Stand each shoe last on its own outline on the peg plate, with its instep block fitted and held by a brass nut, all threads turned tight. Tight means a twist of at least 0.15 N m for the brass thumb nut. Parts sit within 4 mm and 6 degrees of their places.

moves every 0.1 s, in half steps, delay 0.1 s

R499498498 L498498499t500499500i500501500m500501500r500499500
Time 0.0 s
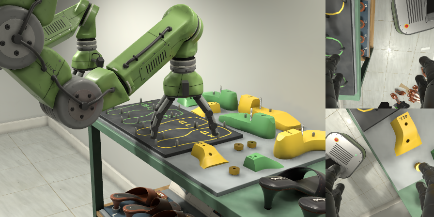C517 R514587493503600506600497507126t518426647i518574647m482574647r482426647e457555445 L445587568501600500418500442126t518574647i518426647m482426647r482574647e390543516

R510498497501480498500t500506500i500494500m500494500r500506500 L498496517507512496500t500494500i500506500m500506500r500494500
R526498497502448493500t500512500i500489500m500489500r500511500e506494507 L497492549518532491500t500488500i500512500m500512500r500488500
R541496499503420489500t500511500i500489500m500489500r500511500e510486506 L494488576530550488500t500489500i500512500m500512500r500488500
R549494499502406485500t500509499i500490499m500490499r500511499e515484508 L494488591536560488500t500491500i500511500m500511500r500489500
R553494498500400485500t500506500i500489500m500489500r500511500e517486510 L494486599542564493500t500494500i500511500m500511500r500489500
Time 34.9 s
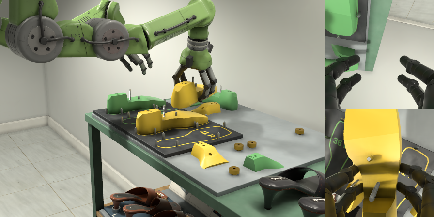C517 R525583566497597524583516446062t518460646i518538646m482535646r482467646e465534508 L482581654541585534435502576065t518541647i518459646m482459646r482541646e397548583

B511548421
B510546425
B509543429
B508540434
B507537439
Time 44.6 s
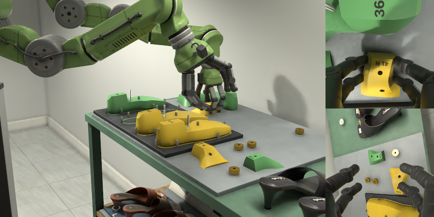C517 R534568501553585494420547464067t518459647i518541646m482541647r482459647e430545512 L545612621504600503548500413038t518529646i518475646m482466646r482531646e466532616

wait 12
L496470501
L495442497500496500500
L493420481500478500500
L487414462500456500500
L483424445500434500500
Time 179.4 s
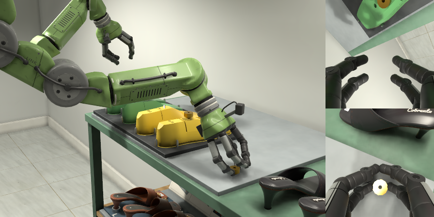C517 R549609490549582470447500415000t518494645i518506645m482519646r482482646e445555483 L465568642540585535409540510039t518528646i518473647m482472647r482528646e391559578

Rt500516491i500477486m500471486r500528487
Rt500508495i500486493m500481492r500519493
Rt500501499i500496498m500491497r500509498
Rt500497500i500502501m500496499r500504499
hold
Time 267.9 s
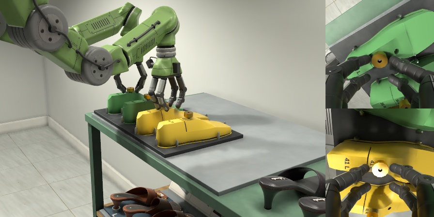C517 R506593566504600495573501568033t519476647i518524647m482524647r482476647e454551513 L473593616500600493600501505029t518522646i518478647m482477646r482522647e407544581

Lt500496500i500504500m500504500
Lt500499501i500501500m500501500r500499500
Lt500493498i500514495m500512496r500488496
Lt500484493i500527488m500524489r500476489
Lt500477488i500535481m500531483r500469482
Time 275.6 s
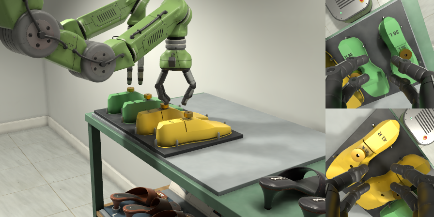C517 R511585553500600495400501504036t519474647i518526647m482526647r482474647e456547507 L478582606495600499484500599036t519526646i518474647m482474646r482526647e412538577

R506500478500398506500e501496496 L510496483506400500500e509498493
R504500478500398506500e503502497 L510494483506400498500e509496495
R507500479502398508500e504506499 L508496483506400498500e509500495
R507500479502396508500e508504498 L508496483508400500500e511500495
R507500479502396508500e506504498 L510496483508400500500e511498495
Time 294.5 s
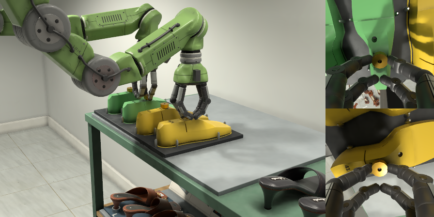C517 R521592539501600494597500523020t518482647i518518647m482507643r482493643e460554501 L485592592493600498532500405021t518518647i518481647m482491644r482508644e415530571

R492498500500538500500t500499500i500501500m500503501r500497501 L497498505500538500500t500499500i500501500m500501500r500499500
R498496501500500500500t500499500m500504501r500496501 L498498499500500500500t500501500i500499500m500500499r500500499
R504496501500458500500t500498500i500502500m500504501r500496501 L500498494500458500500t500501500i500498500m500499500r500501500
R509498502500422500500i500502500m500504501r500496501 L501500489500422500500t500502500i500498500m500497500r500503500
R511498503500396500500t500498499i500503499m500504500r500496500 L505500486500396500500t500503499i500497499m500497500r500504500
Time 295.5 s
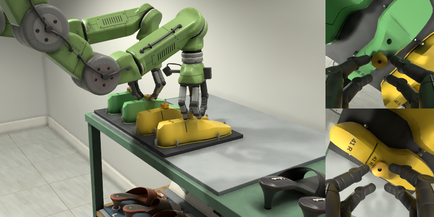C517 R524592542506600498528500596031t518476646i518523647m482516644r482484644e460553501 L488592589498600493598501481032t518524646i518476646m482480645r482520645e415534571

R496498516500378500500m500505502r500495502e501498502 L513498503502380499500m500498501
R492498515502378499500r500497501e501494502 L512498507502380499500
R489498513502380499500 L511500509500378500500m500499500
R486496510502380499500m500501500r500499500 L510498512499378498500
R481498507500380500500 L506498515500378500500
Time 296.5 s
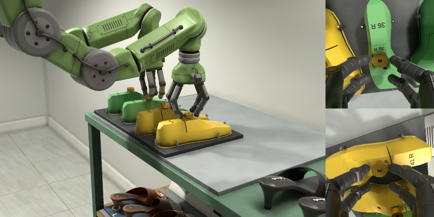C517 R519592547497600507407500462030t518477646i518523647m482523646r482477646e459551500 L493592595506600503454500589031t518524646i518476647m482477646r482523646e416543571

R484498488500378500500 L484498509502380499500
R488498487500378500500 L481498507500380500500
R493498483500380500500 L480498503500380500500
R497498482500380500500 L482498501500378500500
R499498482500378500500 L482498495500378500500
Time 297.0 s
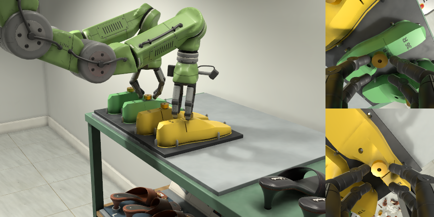C517 R516592543493600500493500400030t518477646i518523647m482523646r482476646e458546500 L489592598500600507400500497031t518524646i518476647m482477646r482523646e416546571

R502498485502388499500t500504500i500495500m500496500r500505500 L483500492500390500500t500496500i500505500m500504500r500496500
R503498487500406500500 L485500492500408500500
R504498491500434500500i500494499m500496500 L490498494500434500500t500496500i500505500m500504500r500496500
R501498496500462500500t500499500i500499499r500501500 L495498497500462500500i500501500r500499500
R499498498500482500500t500508497i500486495m500488496r500512496 L498498499500482500500t500492497i500513495m500512496r500488496
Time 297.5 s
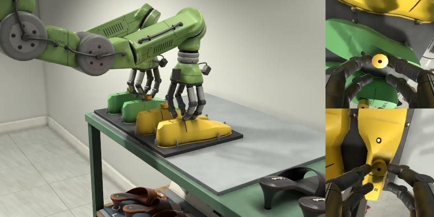C517 R517592540495600495570500428023t518480646i518519647m482519646r482481646e457541499 L486592596495600505435500424024t518520647i518480647m482481646r482519646e416547571

Rt500518493i500474488m500476489r500525489 Lt500483492i500526488m500524489r500476489
Rt500524489i500466482m500469483r500532483 L498498499t500476488i500533482m500531483r500469483
Rm500478488r500522488 Lt500477489i500532483m500522488r500478488
Rt500524489i500465482m500480490r500519489 Lt500476489i500533483m500519490r500481490
Rt500523490i500466482m500481490r500519490
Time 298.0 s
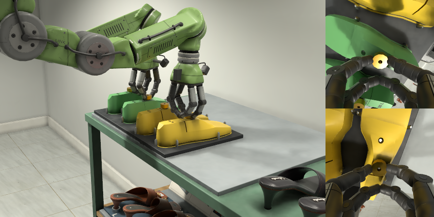C517 R517592540495600495573500432019t518482645i518517646m482505641r482495641e457541499 L485592596494600505439500421019t518518645i518483645m482495641r482505641e416547571

hold
R498498501t500522490i500467483m500483490r500518490
Rt500520491i500469485m500484492r500516491 Lt500478490i500532484m500518490r500482490
Rt500519492i500471486m500486493r500514492 Li500531485m500517491r500483491
Rt500518493i500472488m500488494r500513494 Lt500479491m500516491r500484491
Rt500517493i500473488m500488494r500512494 Li500530486m500516492r500484492
R496498501500506500500t500516494i500475489m500490495r500511495 L498496501500506500500t500480491i500529486m500515492r500485492
R495500504500532500500t501515494i500476489r500510495 L501498504500532500500t500481492i500528487m500514493r500486493
R492500508500562500500i500477490m500492496r500508496 L504498505500562500500t500482493i500527488m500513494r500488494
R491498511500592500500t501514495i500478491m500493497 L508498506500592500500i500525488m500512494
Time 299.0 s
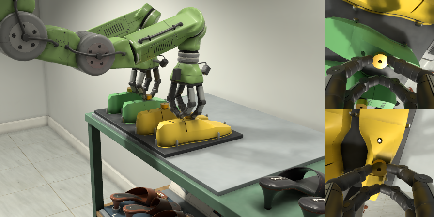C517 R517592540494600495566500425019t518482646i518517646m482506642r482495642e457541499 L486592596495600505431500427019t518518646i518483646m482494642r482505642e417547571

R492500515499612498500t500513495i500479491r500507497 L512498507500612500500t500483493i500525489m500511495r500489495
R497500518499620498500m500493497 L514498505500618500500t500485494i500523490m500509496r500491496
R500500516500620500500i500480492m500494497r500506497 L515498500500620500500t500486495i500521492m500507497r500493497
R504500515500620500500t500512495 L513498496500622500500t500487495i500519492m500506497r500494497
R508500514500622500500t500512496m500495498r500505498 L512498492498622501500i500518493m500505498r500495498
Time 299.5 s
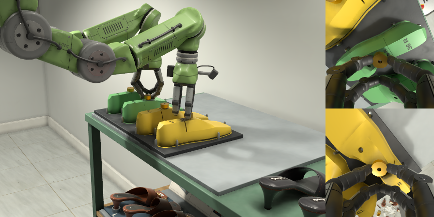C517 R516592544494600502474500404019t518482646i518517646m482506642r482494642e458546500 L490592598501600507402500517019t519518646i518483646m482494642r482506642e416546571

R511498511500622500500i500481493 L512498490500620500500t500489495i500517493m500504498r500496498
R513500509500620500500 L509498487500620500500t500489496i500516494m500503499r500497499e498484501
R514500505499620498500 L506498484500622500500t500490496i500515494m500502499r500498499e500484500
R515500500499622498500t501510496i500482493m500496498r500504498 L502498483500622500500t500489496i500516494m500503498r500497498e501484502
R515500496500622500500i500484494m500498499r500503499 L498498484499620498500
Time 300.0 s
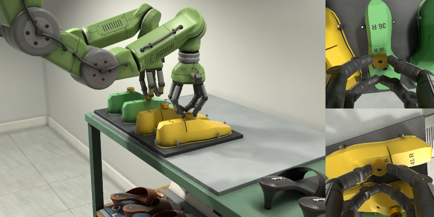C517 R519592547499600506402500481020t518482646i518517647m482506642r482494643e459551501 L493592594506600502473500596020t519518646i518482646m482493643r482506642e416543571

R515500494500622500500t500509496i499485494m500499499r500502499 L496498485500620500500
R513500488500622500500t500509497 L491498484500622500500t499488496i500519493m500506498r500494498
R510500485500622500500t500510497i500484494m500497499 L488498485500622500500t499488495i500521491m500507497r500494497
R506500484500620500500t500513495i500480492m500493497r500506497 L485498490500622500500i500520492
R503500482500620500500m500492497r500507497 L483500492500622500500i500519493m500505498r500495498
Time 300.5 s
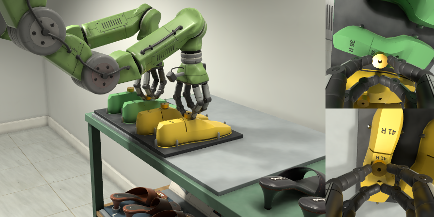C517 R524592546505600504441500581020t518481646i518517646m482507642r482494643e460553501 L492592590505600495575500566020t518518646i518482646m482494642r482506642e415539571

R499500482500622500500m500494497r500506497 L482498495500620500500
R495500481500622500500t501512496i499481493m500495498r500505498 L481498497500620500500t500489496i500518493m500504498r500496498
R491500482498620501500 L482498503500622500500
R488500485498620501500 L483498505500622500500
R484500488500620500500t500510496i499482493m500497498r500504498 L484498509500622500500e502470501
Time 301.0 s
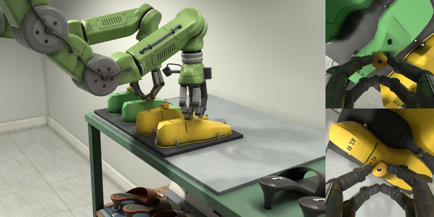C517 R524592541506600497547500588020t518482646i518518647m482506642r482494643e460554501 L487592589497600494592500462020t518518646i518482646m482494642r482506642e415534571

R483500490500618500500t500509497i499484494m500498499r500502499 L487498512500618500500i500517493e502470501
R482500495500604500500i499485495m500499500r500501500 L491498511500602500500
R484500496500582500500t500506498i499489496m500499500 L492500510500582500500t500492497i500513495m500503499r500497499
R489500499500552500500t500503499i500496499m500499500r500501500 L496500507500554500500t500497499i500505499m500501500r500499500
Rt500499500i500501500m500500499r500500499 Lt500501500i500499500m500499500r500501500
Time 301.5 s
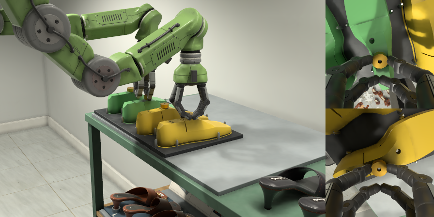C517 R521592538501600494600500510020t518481646i518517647m482507643r482493643e460555501 L485593592493600499520500402020t518518646i518482646m482494642r482506642e415528571

R498500501498480501500i500501500m500501500r500499500 L499498496500480500500t500501500i500499500m500499500r500501500
R504500501500442500500t500498500i500502500m500502500r500498500 L500498492500442500500t500502500i500498500m500498500r500502500
R509498504500412500500t500498500i500502500m500503500r500497500 L503500489500412500500t500502500i500498500m500497500r500503500
R510498506500394500500t500496500i500504500m500507501r500493501 L505500486500394500500t500504500i500496500m500496500r500504500
R509496510500386500500t500496500i500504499m500510502r500489502 L507498488500386500500
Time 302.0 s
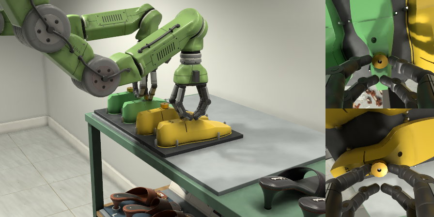C517 R522593539502600494593500537026t518479646i518521647m482509643r482491643e460555501 L485593591493600497546500411026t518521646i518479647m482491643r482508642e415530571

R510496512500384500500t500498500m500511503r500489503 L509498489500384500500t500501500i500498500m500497501r500503501
R506498513500384500500i500501500m500508503r500491503 L512498492500384500500m500492502r500508502
R502498514502384499500t500501500m500506502 L513498496500384500500m500491503r500509503
R498498515502384499500r500497501 L515498500499384498500m500491503r500509503
R496498516500386500500r500498500 L513498503502384499500t500501500r500506502
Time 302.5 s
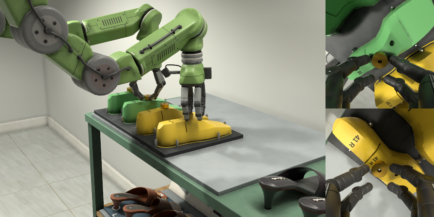C517 R524593542506600499512500599032t518476646i518524646m482521646r482478646e460554501 L489593589499600493600501497031t518523646i518476647m482483644r482517644e415536571

R492498515500386500500 L512500505500384500500m500497501r500504501
R489498513500384500500 L511500509500384500500m500498501
R486498510502384499500 L508498512500384500500
R484498509502386499500 L504498513500384500500m500499500
R482498503500386500500 L500498515500386500500
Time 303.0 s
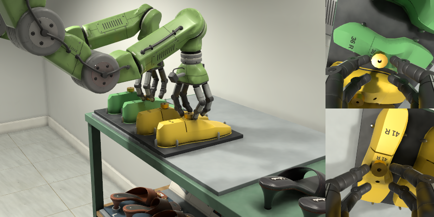C517 R523593547504600505419500558032t518476646i518524647m482523646r482477646e459552501 L493593591506600496550500587032t518524646i518476647m482477647r482523646e416541571

R482496501500384500500e502494501 L498498517502384499500e502504501
R481498497500384500500 L496498516502384499500
R482498495500384500500 L492500515500384500500
R483498492500386500500 L489498511499384498500
R487498489500386500500 L486498510500384500500
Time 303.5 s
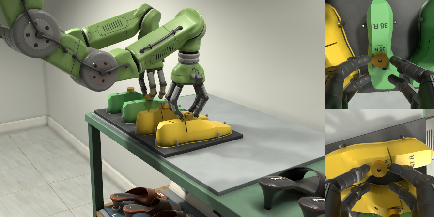C517 R518593547497600506410500457032t518476646i518524647m482523646r482477646e459551501 L493593596506600504448500585032t518524646i518476647m482477647r482523646e416544571

R488498487502384499500 L483498507500384500500
R491498484500384500500 L483498505500384500500
R493498483500384500500 L482500501500386500500
R498498484500386500500e499470498 L481498499500388500500e504504501
R500500485500402500500e500482500 L484498496500402500500e504500501
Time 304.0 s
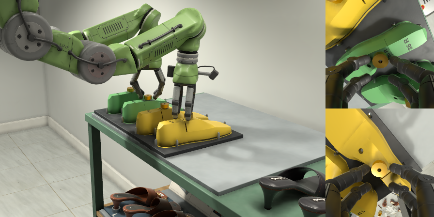C517 R516592543493600500494500400032t518476646i518524647m482523646r482477646e458546500 L489593597500600507400500495032t518524646i518476647m482477647r482523646e416546571

R501498487500424500500 L488498495500422500500
R500498494500456500500 L491500496500456500500
R499498498500484500500 L496498499
hold
hold
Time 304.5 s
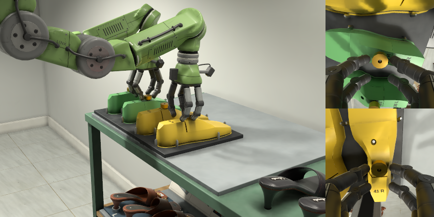C517 R516593541494600497549500413032t518476646i518524647m482523646r482477646e457543499 L486593597496600506419500441032t518524646i518476647m482477647r482523646e416547571

L498498499500500500500
hold
R496498499500502500500 L498498501500502500500
R496498499500504500500 L498498501500506500500
R496498501500506500500t500505500i500495500m500495500r500505500 L498498501t500495500i500505500m500505500r500496500
R498498501
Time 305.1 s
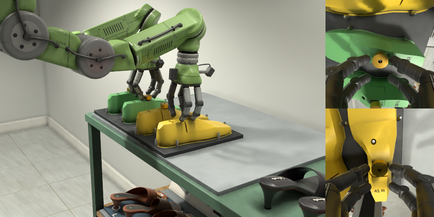C517 R516593541494600497547500412031t518477646i518524647m482523646r482477646e457543499 L486593597496600506418500443031t518524646i518476647m482477647r482523646e416546572

Rt500505500i500495500 Lt500495500i500505500m500505500r500496500
Rt500501500i500498500m500499500r500501500 Lt500501500i500504500m500504500r500496500
R498498499t500510496i500485494m500487495r500513495 Lt500491497i500513495m500512496r500489496
Rt500519491i500473487m500475488r500525488 Lt500481492i500526488m500524489r500477490
Rt500525488i500465482m500469483r500531483 Lt500474488i500534481m500530482r500470483
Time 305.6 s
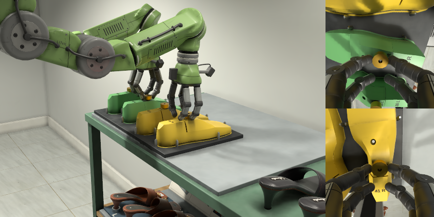C517 R516593541494600497546500411022t518481646i518519646m482513644r482487644e457543499 L486593597496600506417500444022t518520646i518481647m482488645r482513644e416546572

Ri500467483m500479489r500521489 Li500533482m500521487r500478488
Rt500525489i500465483m500481490r500520490 L498498501500502500500t500474488i500535482m500520489r500480489
hold
R498496501500502500500t500522490i500469485m500484491r500516491 L496498501500502500500
R498496501500504500500t501516494i500478491m500492497r500508497 L497498503502504499500
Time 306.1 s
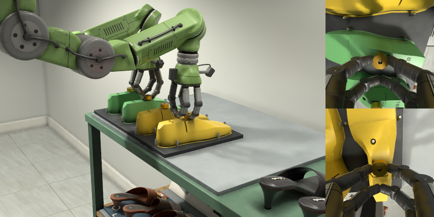C517 R516593541494600497546500411020t518482646i518518646m482505641r482495642e457543499 L487593597496600506417500444020t518518646i518482646m482496641r482506641e417546572

R498496501499516498500t501511496i500484494m500497499r500502499 L499498502502516499500
R497498503499534498500 L501498504500534500500
R496498507500554500500t500514495i500482493m500495498r500505498 L504498505500554500500
R496498509500572500500t500517493i500479491m500491496r500509496 L507498504500570500500
R497498511500586500500i500478491 L509498504500584500500
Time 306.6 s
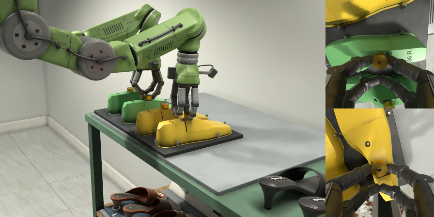C517 R516593542493600499517500401021t518481647i518519646m482506642r482494642e457544500 L488593597498600507404500472020t518518646i518482646m482496641r482506641e416546571

R499498513500596500500t500519492i500476489m500489494r500511494 L511498503499596498500
R502498514499602498500t500521491i500473488m500486493r500514493 L512498499499602498500
R504498513499604498500t500523489i500470485m500483490r500517490 L512498497500604500500
R507498511500604500500t500525488i500466483m500480489r500520489 L511496493500604500500
R508498508500604500500i500466482m500480488r500520488 L510496491500602500500
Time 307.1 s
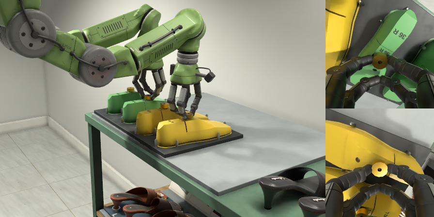C517 R517593546495600505433500426020t518482646i518518646m482505642r482495642e458548500 L491593597504600506418500557020t518518646i518482646m482496641r482506641e416545571

R510498506500604500500 L508496490499602498500
R511498503500604500500 L505496486499602498500
R513498501500606500500 L504496484500604500500
R512498497500604500500 L502498485500604500500
R511498495500604500500 L498496484499602498500
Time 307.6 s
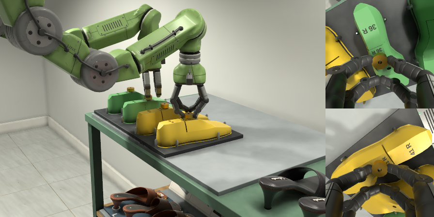C517 R521593547501600507401500513020t518482646i518518646m482505642r482495642e459551501 L493593593506600500499500600020t518518646i518482646m482496641r482506641e416543571

R511498493498604501500e503504503 L494496485499602498500e500480500
R508498490498604501500 L492498486500602500500
R507498488500604500500 L490496486500602500500
R505498486500604500500 L486496487500602500500
R502498485500604500500 L485498490500602500500
